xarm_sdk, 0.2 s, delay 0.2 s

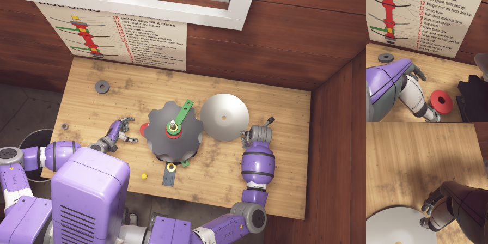R 537 -420 79, 45 46 -77, -54 -54 -64, 14, tips 15 33 124, 24 61 125, 6 62 125, -10 40 66. L 485 60 73, 25 -66 -71, -94 -35 0, 55, tips 15 1 125, 15 -94 125, 6 -44 74, -10 -40 66. Base. Camera 220 -202 1349, 25 4 -97, 17 -99 0
right.set_servo_cartesian([537.0, -420.2, 78.6, -140.1, 0.0, -44.8])
right.set_gripper_position(123)
right.move_thumb(14.9, 32.6, 124.2)
right.move_index(23.9, 61.4, 125.2)
right.move_middle(6.4, 61.5, 125.5)
right.move_ring(-9.9, 40.3, 65.8)
left.set_servo_cartesian([485.1, 60.0, 72.7, 180.0, -44.9, -69.6])
left.set_gripper_position(484)
left.move_thumb(15.3, 1.1, 124.5)
left.move_index(15.4, -93.6, 125.1)
left.move_middle(6.1, -43.6, 74.2)
left.move_ring(-10.0, -40.2, 66.1)
base.move(0.0, 0.0, 0.0)

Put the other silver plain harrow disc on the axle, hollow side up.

right.set_servo_cartesian([537.2, -420.3, 78.5, -140.0, 0.0, -44.8])
right.set_gripper_position(125)
right.move_thumb(14.9, 32.4, 124.3)
right.move_index(24.0, 60.9, 125.5)
right.move_middle(6.4, 61.7, 125.6)
right.move_ring(-9.9, 40.3, 65.9)
left.set_servo_cartesian([499.6, 19.7, 39.6, 180.0, -44.9, -69.6])
left.set_gripper_position(353)
left.move_thumb(15.4, -11.6, 124.5)
left.move_index(15.4, -78.5, 125.1)
left.move_middle(6.0, -43.6, 72.2)
left.move_ring(-10.0, -40.2, 64.0)
base.move(-0.1, -0.1, 0.0)
